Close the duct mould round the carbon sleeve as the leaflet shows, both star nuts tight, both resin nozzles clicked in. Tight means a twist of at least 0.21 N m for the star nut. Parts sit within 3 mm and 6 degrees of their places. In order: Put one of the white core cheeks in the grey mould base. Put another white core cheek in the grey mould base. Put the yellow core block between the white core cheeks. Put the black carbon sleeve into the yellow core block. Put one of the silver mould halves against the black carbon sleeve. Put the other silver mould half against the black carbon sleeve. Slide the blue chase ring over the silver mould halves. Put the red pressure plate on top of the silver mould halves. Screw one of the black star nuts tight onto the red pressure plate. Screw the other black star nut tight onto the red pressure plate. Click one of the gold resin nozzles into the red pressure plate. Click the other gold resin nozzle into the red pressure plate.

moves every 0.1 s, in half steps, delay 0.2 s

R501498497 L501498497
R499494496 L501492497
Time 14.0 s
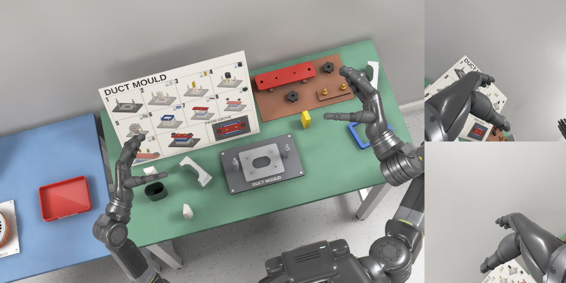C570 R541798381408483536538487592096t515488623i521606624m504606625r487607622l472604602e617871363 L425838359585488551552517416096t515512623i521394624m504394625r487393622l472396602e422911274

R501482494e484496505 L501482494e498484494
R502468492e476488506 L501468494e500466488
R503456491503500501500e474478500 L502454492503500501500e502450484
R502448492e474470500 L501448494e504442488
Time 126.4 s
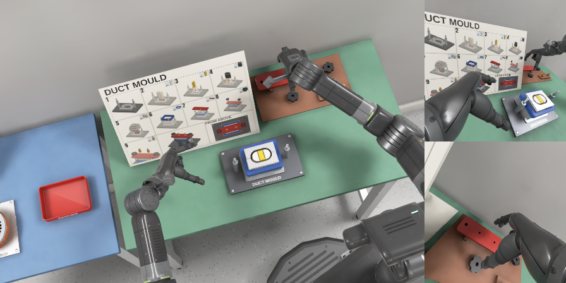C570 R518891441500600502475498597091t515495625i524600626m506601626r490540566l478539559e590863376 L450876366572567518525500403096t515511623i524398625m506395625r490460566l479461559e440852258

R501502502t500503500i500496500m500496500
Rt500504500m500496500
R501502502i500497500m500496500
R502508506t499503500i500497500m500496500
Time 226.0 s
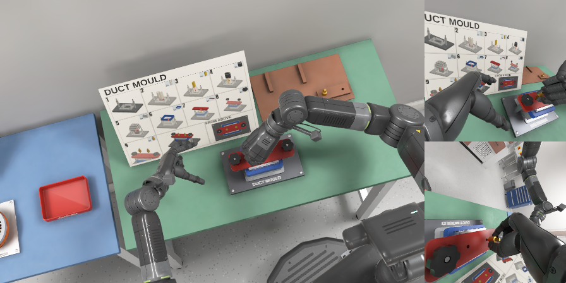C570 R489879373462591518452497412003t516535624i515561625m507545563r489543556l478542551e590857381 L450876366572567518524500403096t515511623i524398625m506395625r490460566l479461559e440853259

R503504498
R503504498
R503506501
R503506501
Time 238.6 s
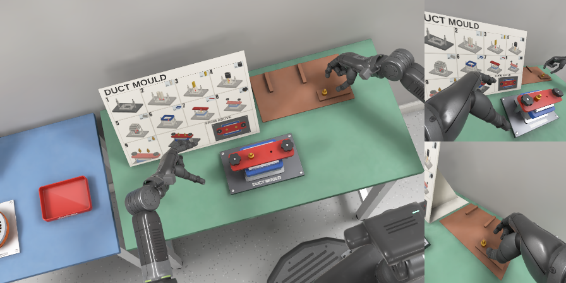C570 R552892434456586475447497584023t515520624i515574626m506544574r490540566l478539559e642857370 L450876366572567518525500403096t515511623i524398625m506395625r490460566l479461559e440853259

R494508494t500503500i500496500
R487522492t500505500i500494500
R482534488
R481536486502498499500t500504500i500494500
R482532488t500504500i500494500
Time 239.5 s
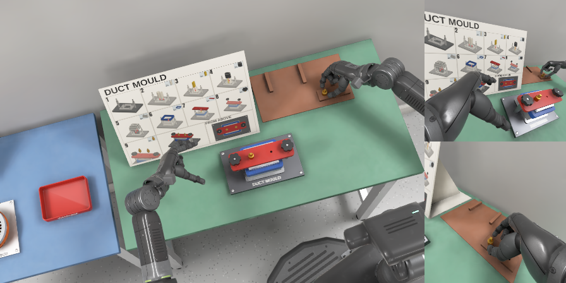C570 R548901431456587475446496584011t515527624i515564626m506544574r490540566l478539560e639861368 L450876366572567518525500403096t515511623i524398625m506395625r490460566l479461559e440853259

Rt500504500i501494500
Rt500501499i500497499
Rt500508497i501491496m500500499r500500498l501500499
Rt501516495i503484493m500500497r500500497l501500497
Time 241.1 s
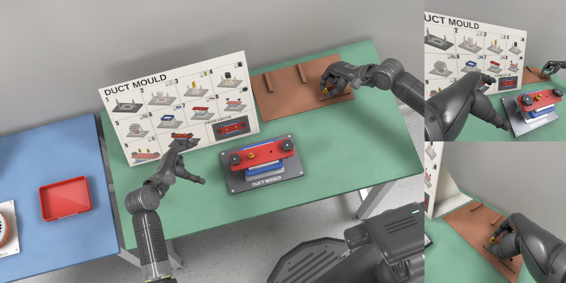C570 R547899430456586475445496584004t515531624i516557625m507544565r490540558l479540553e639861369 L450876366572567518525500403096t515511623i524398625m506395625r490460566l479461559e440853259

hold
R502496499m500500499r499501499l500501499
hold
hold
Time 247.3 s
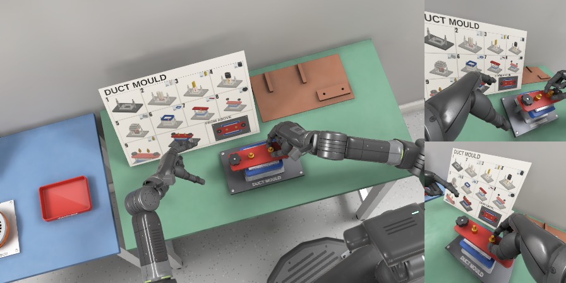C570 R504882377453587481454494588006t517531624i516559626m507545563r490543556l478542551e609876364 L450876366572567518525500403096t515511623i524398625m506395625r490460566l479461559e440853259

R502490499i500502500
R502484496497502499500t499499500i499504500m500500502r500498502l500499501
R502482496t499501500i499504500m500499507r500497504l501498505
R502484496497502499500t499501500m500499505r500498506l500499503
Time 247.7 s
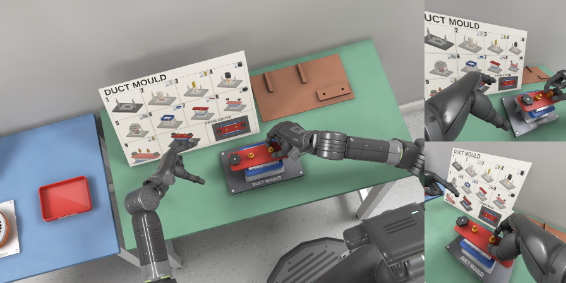C570 R504881377454587481454495588010t517528624i516561625m507545563r490543556l478542551e609876364 L450876366572567518524500403096t515511623i524398625m506395625r490460566l479461559e440853259

R502488499m500497505l501498506
Rt499500500m500498504r500500503
Rr500500502
Rr500500502l500500502
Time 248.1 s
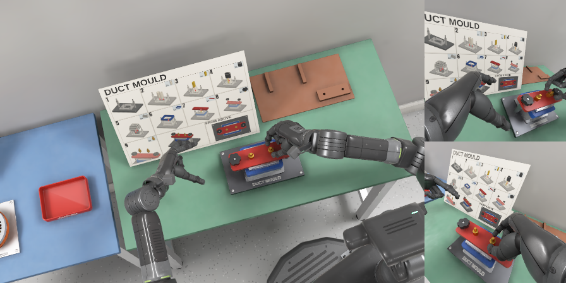C570 R504878376454587480455496589011t516529624i515565625m507543568r490540561l478540555e607876365 L450876366572567518525500403096t515511623i524398625m506395625r490460566l479461559e440853259

Rm500501502r500500502
Rt500502500i500498500m499502503r500500503
Rt500504500i500495500r500500502l501500501
R502496499
Rt500503500i500495500
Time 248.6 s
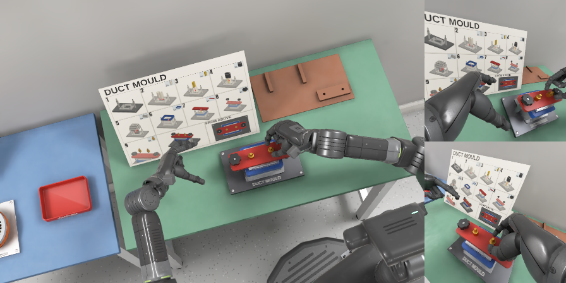C570 R503878377454587480455496589010t515529624i515565625m507542573r490540565l478539559e607876365 L450876366572567518525500403096t515511623i524398625m506395625r490460566l479461559e440853259

R503498501t500503500i501495500
Rt500503500i501495500
Rt500503500i501495500
Rt499503500i500495500
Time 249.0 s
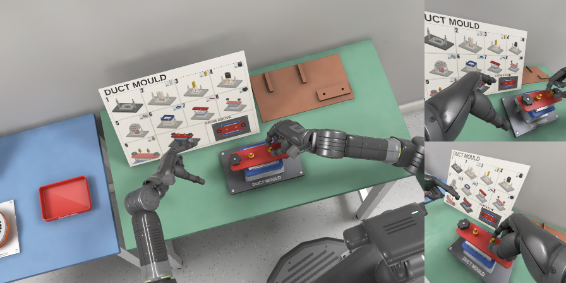C570 R503878377454587480455496589003t515533624i516559626m506544574r490540566l479539560e607876365 L450876366572567518525500403096t515511623i524398625m506395625r490460566l479461559e440853259

Rt500501500i500498499
Rt500505498i501494497m500500498r500500499l500500499
Rt501510497i502491496m501500497r500500497l500500497
Ri502491497l501500497
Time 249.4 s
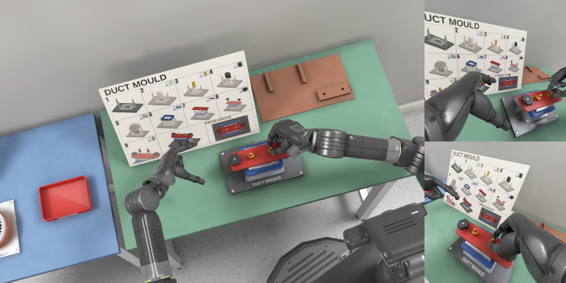C570 R503878377454587480455496589000t515534625i516556626m506544574r490540566l479539560e607876365 L450876366572567518525500403096t515511623i524398625m506395625r490460566l479461559e440853259

Rt501508498i501493498m500500497r500500497
R504500499t500505499i500495499m500500497r500500497l501501497
R504502499i500495498m500500497
R506506501m500500497r500500497
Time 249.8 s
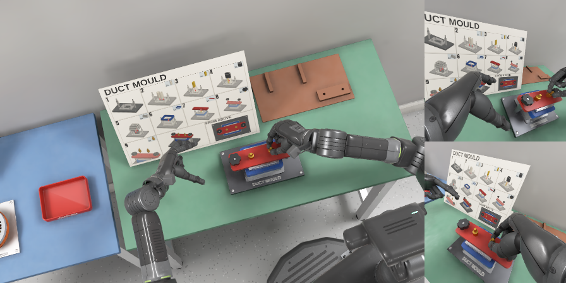C570 R504878377454587480455496589000t516536624i517555625m507544571r490540563l479539557e607876365 L450876366572567518525500403096t515511623i524398625m506395625r490460566l479461559e440853259

R506510501t500507498i501493498m500500497r500501497l500500498
R506514501t500509497i501493497m500500497l500500498
R504518499t500510497i502491497m500500497r500501498
R504520499t500511496i502490496m500500497r500501498l500501498
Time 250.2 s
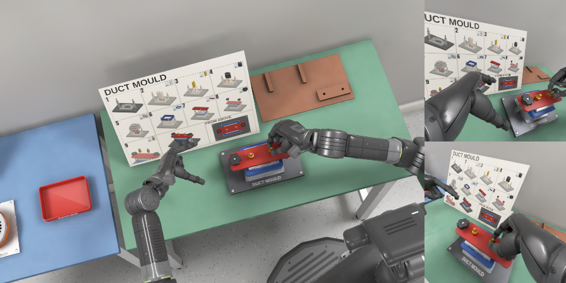C570 R504878377453586480455496589000t516535624i516554625m506544568r490540560l479540554e608876365 L450876366572567518525500403096t515511623i524398625m506395625r490460566l479461559e440853259

R503520498t499512496i502489496
R502520499t499513495i502488495m500501498
R502516499r499501499l500501499
hold
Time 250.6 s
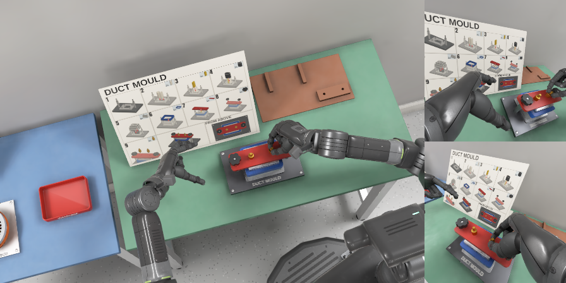C570 R504880377453586481455495589000t517536624i517554625m506544564r490541557l479541552e609876364 L450876366572567518525500403096t515511623i524398625m506395625r490460566l479461559e440853259

Rt498512496
R502508499
R502502499
R501500497r500501499
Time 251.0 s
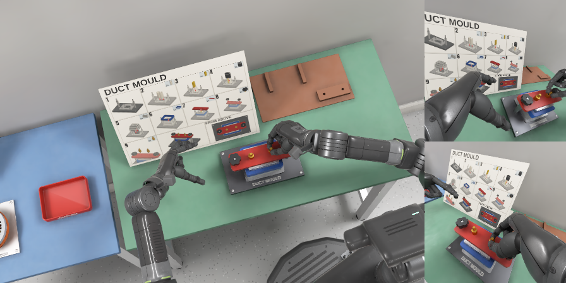C570 R504880377453586481455495589000t518536623i518555625m506545563r490542556l478542551e609876364 L450875366572567518525500403096t515511623i524398625m506395625r490460566l479461559e440853259

R501498497
hold
hold
hold
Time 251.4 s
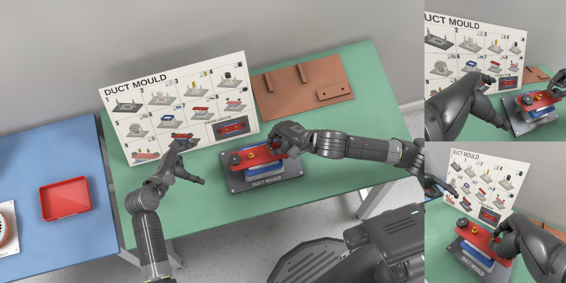C570 R504880377454587480455496589000t516536623i518555625m506545563r490543556l478542551e608876364 L450876366572567518524500403096t515511623i524398625m506395625r490460566l479461559e440853259

R502498499
R502496499
hold
R502494499
hold
hold
Rt502512496
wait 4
R502492499
hold
Rt502510497i500490496
Rt502506498i499494498
Rt502504499i499496499m500500501r500500501l500500501
hold
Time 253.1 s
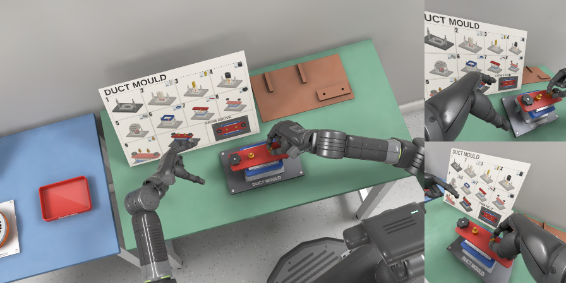C570 R504879377454587480455496589000t515536624i517555625m506545563r490543556l478542551e607876365 L450876366572567518525500403096t515511623i524398625m506395625r490460566l479461559e440853259

Rt501502499i500497499
R503498498t500501500i500499500m500500499r500500499l500500499
Rt500499500i500500499m500500499
Rt500499500i500501499
Rt500498500i500502499
R503498501t500497500i500502500
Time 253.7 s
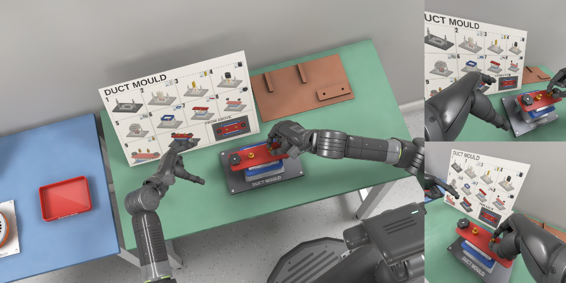C570 R504879377454586480455496589001t515535624i516557626m507545563r490542556l478542551e607876365 L450876366572567518525500403096t515511623i524398625m506395625r490460566l479461559e440853259

R509488503t500491500i499511500m500498503r500499502l500500501
R519468507498500501500i499511500m500498505r500498506l501498505e510484520
R545452518496496505500i499509500m500499508r500499505l501498504
R580448531490492514500r500499503l501498506
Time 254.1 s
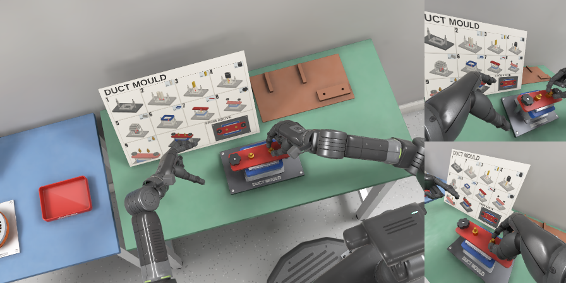C570 R504878377454587480455496589006t515531624i516560625m507545563r490542556l477542551e607876365 L450876366572567518525500403096t515511623i524398625m506395625r490460566l479461559e440853259

R612454544484488523500m500500504r500500502l500500503
R628460550480486527500m500500502r500500502l500500503
R619466547481486526500m500500502r500500502
R595474536484488523500m500500502r500500502l501500502
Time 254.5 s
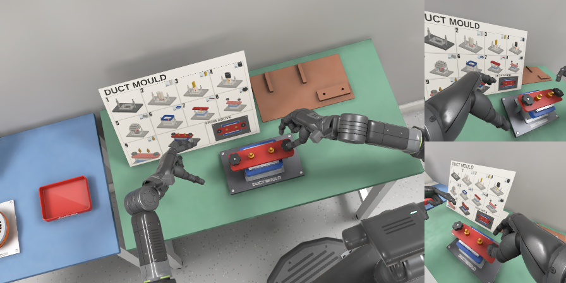C570 R517869382448581473451498587016t515525624i515569625m507543571r490541561l478540557e623870368 L450876366572567518524500403096t515511623i524398625m506395625r490460566l479461559e440853259

R564482525488492518500r500500502
R536488515492496510500m500501502r500500502
R519492507496498505500r500500502l500499501
R509496503
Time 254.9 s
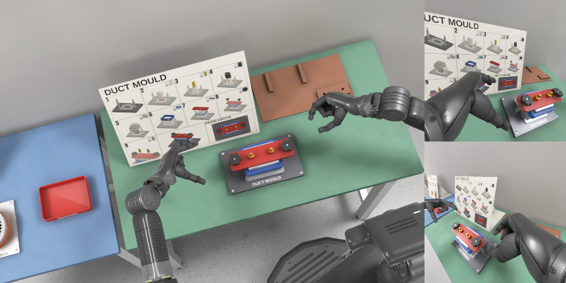C570 R536864389439569460445499583016t515525624i515569625m507543573r490541564l479540559e648859363 L450875366572567518525500403096t515511623i524398625m506395625r490460566l479461559e440853259

hold
hold
hold
hold
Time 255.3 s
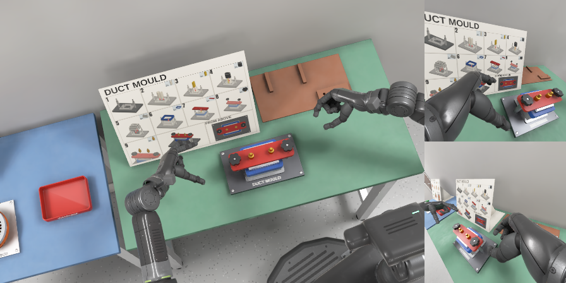C570 R539863391438567458444499583017t515525624i515569625m507544574r490541566l478539560e651857362 L450876366572567518525500403096t515511623i524398625m506395625r490460566l479461559e440853259

hold
R498502497
hold
hold
R502498499
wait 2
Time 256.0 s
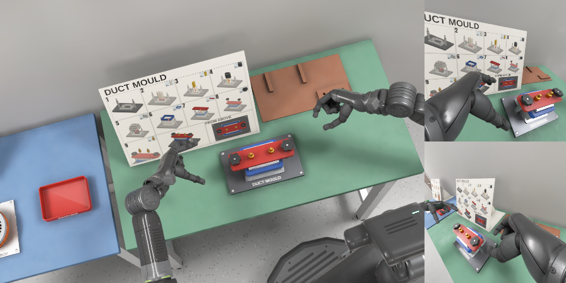C570 R538863391438567458444500583017t515525624i515569625m507544574r490541566l478539560e651858362 L450876366572567518525500403096t515511623i524398625m506395625r490460566l479461559e440853259

hold
hold
hold
hold
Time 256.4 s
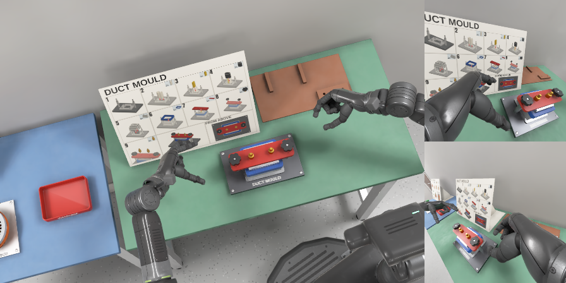C570 R538863391438567458444500583017t515525624i515569625m507544574r490541566l478539560e651858362 L450876366572567518525500403096t515511623i524398625m506395625r490460566l479461559e440853259

hold
hold
hold
hold
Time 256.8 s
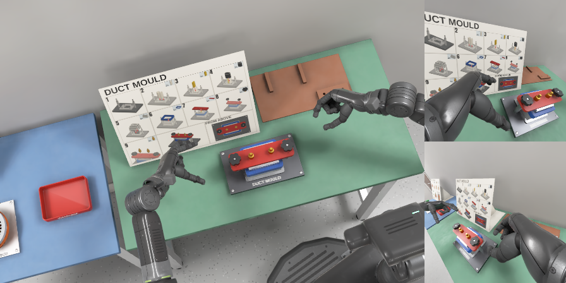C570 R538863391438567458444500583017t515525624i515569625m507544574r490541566l478539560e651858362 L450876366572567518525500403096t515511623i524398625m506395625r490460566l479461559e440853259

done
